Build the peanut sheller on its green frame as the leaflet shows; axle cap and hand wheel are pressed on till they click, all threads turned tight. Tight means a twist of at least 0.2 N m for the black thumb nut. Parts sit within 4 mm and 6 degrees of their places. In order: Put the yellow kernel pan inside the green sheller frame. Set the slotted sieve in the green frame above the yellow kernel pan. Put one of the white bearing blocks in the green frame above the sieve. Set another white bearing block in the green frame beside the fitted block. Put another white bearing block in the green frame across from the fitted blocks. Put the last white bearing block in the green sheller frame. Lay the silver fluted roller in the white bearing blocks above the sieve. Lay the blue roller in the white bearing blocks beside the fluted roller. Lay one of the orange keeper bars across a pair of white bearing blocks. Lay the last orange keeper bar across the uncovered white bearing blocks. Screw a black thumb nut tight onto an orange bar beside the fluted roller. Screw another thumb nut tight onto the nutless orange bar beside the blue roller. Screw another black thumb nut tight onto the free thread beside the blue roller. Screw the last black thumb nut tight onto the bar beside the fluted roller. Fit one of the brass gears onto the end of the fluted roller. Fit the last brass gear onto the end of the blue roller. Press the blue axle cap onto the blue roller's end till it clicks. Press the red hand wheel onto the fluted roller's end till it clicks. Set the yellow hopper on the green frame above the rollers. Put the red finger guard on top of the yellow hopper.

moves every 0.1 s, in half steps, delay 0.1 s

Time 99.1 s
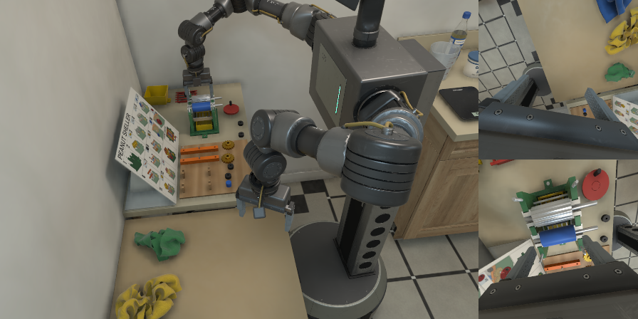C544 R444724580500600500600500509090e491630610 L503687388500600500409500541110e543597346

hold
hold
R500492488500488500460
R499484475500472500460
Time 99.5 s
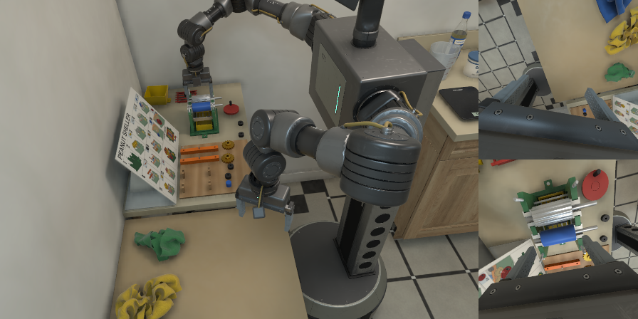C544 R444724580500600500600500509090e491630610 L503687388500600500409500541110e543597346

R497484453500448500460
R497492432500432500460e475478461
R496498419500420500469
R496500414500416500500
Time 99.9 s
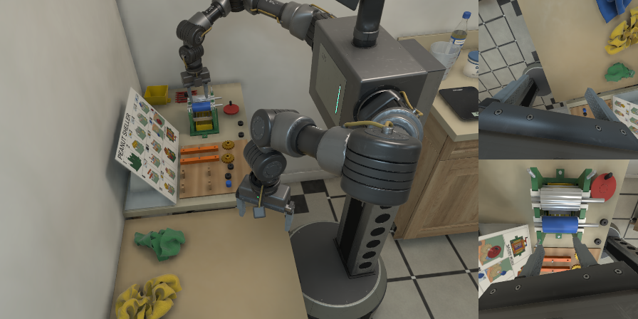C544 R444722573500600500594500533056e487627605 L503687388500600500409500541110e543597346

R497502416500412500500
R498510422500414500500
R497532425500420500500
R496556423500426500500
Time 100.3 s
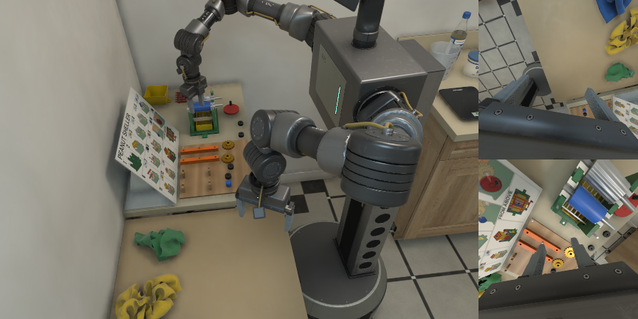C544 R443722555500600501554500584042e481625594 L503687388500600500409500541110e543597346

R497578432500440500500e465554442
R498588441497452499500
R498586454497460499500
R498574466498466501500
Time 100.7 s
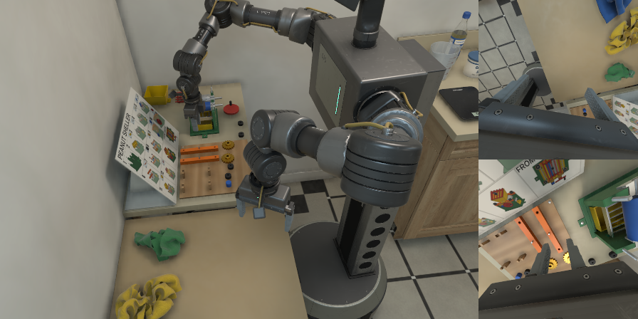C544 R442734542500600501516499599032e474634581 L503687388500600500409500541110e543597346

R498558478501474502500
R499542487501482502500
R500522493
R502510499
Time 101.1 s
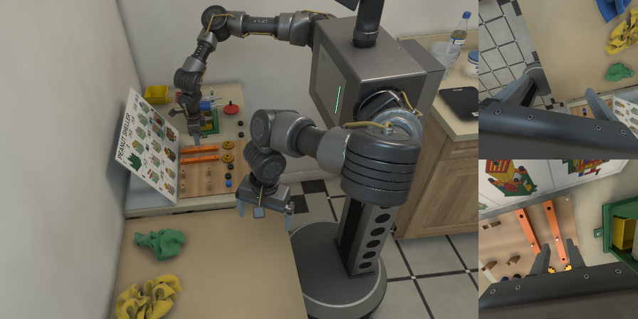C544 R442749535500600500493500600032e471642574 L503687388500600500409500541110e543597346

hold
hold
hold
R500512500
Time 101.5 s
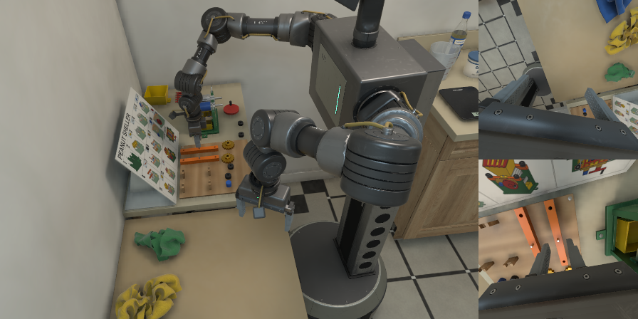C544 R442750535500600500491500600032e471643574 L503687388500600500409500541110e543597346

R500528500
R500538500
R500538500
R500532500e502536499
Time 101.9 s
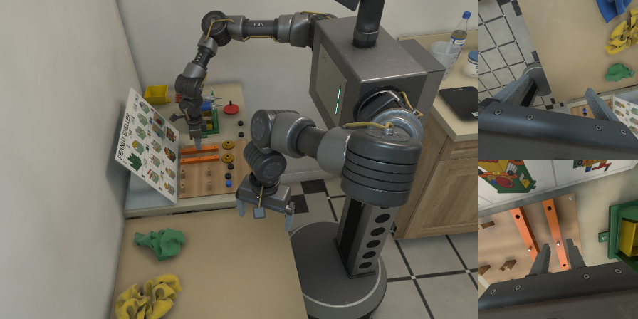C544 R442755535500600500492500600032e471646573 L503687388500600500409500541110e543597346

R500526500
R500514500
hold
hold
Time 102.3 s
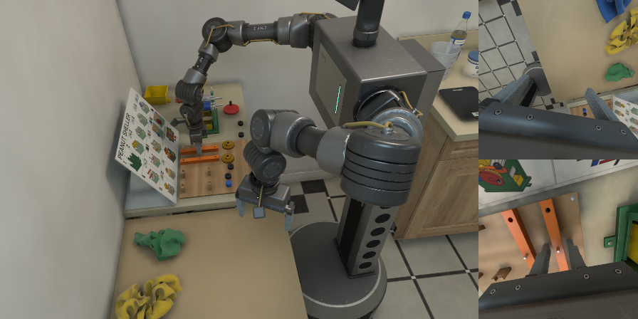C544 R442760535500600500492500600032e471652573 L503687388500600500409500541110e543597346

R500500500500500500468
hold
hold
hold
hold
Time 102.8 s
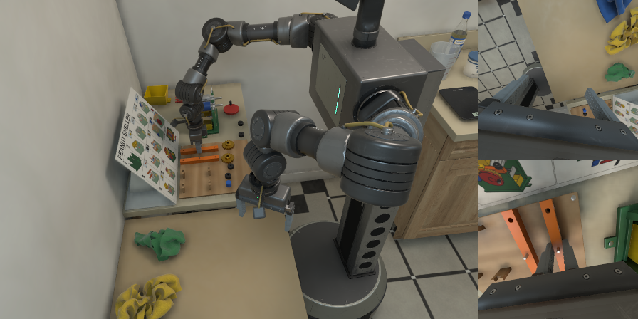C544 R441760535500600500492500600017e471652573 L503687388500600500409500541110e543597346

hold
R500476504500502500500
R501448509500508500500
R495412519498518501500
R494392529500528500500
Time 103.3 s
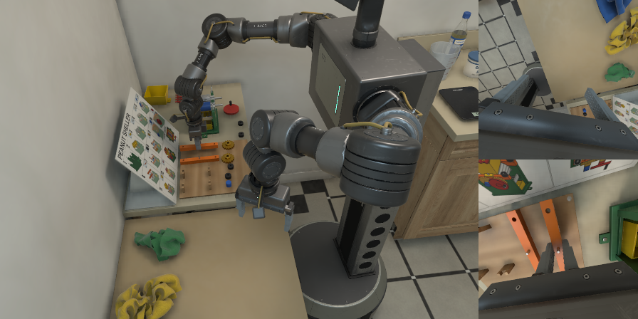C544 R441754536500600500495500600017e471649575 L503687388500600500409500541110e543597346

R491380540500534500500
R491382547499538498500
R487382557499540498500
R487390564501544497500
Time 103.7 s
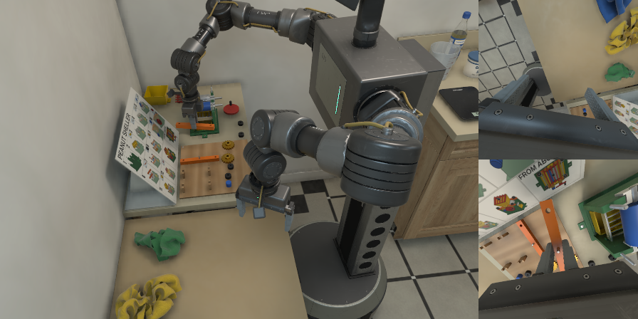C544 R440734543499600500516500599017e475636585 L503687388500600500409500541110e543597346

R485414569502556499500e528454544
R484442575500570500500e526472540
R482474583500582500500e523494540
R481494593500588500500e520510537
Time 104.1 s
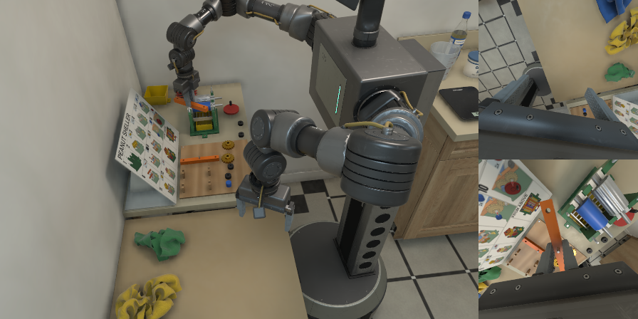C544 R436715559500600500558501582017e480626594 L503687388500600500409500541110e543597346

R479508594502586499500e520510534
R481516593500584500500e515506526
R482522580500574500500e511510519
R486524566501560502500
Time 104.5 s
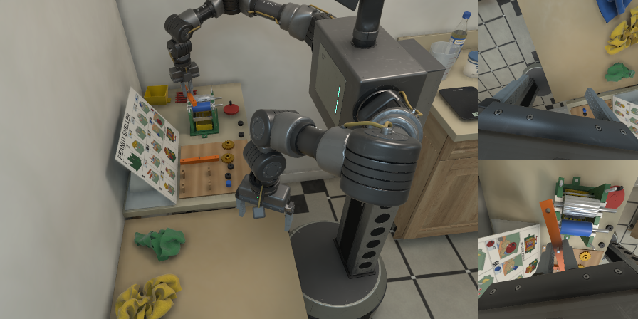C544 R433717577500600499594500535017e484628601 L503687388500600500409500541110e543597346

R490528546500542500500
R493524527500526500500
R497516511
hold
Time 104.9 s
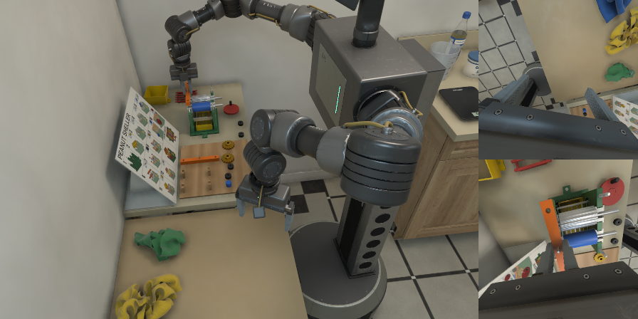C544 R430722586500600499600500509017e485632603 L503687388500600500409500541110e543597346

hold
hold
hold
R500504500497500499500
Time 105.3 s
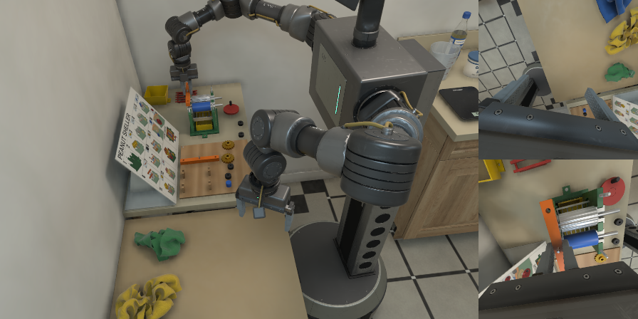C544 R431723586500600500600500509017e485632603 L503687388500600500409500541110e543597346

R500512500495500499500
R500520500
R500526500
R500528500
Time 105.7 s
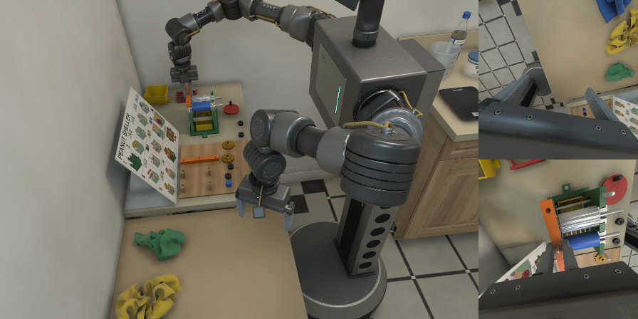C544 R431726586501600497600499509017e485634603 L503687388500600500409500541110e543597346

R502528499
R502526499
R500522500
R500514500
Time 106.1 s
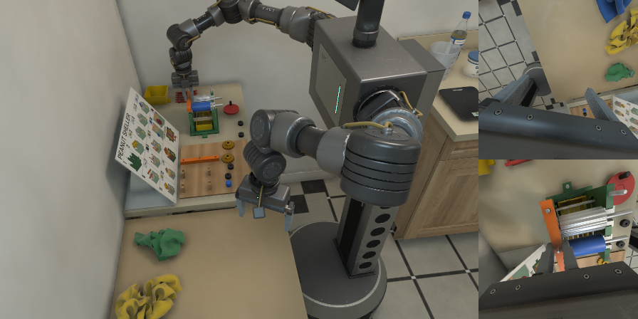C544 R431731586501600497600500509017e484637603 L503687388500600500409500541110e543597346

hold
hold
R502500499498500501510
hold
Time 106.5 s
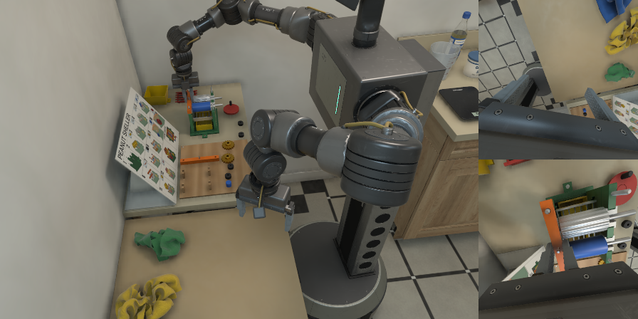C544 R431733586500600498600500509017e484638602 L503687388500600500409500541110e543597346

R500500500
R500500500499500498500
R500500500
hold
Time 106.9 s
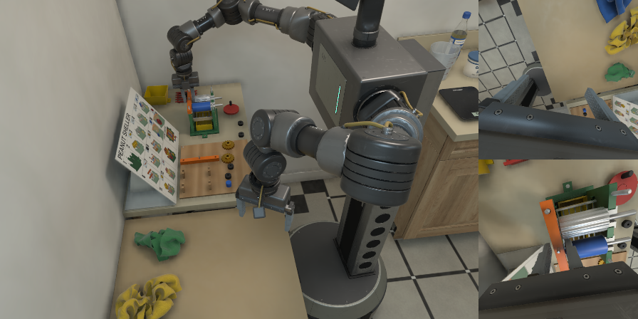C544 R431733586501600497600500509027e484638603 L503687388500600500409500541110e543597346

hold
R501474497500500500505
R501448490500494500500
R507434468500470500500
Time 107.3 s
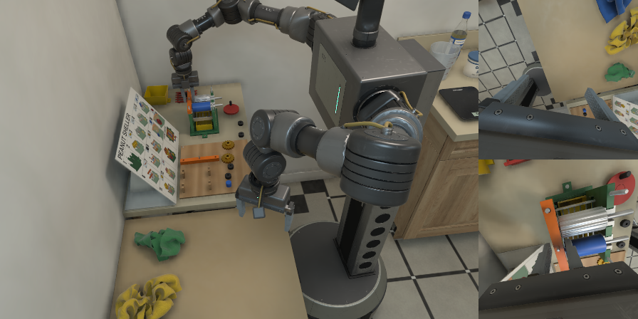C544 R430730585501600497600500509028e484638603 L503687388500600500409500541110e543597346

R513442443501442502500
R518460413501422502500e490458476
R521480390501418502500
R524492372500422500500
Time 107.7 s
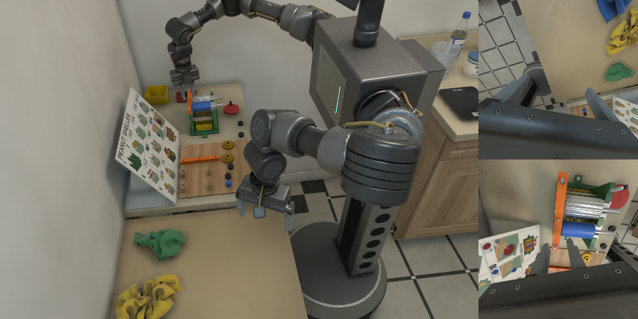C544 R433720572500600498587501548032e484630601 L503687388500600500409500541110e543597346

R525496369500430500500
R525502366500426500500
R526510368501418502500e463486415
R524526379501416502500e465498414
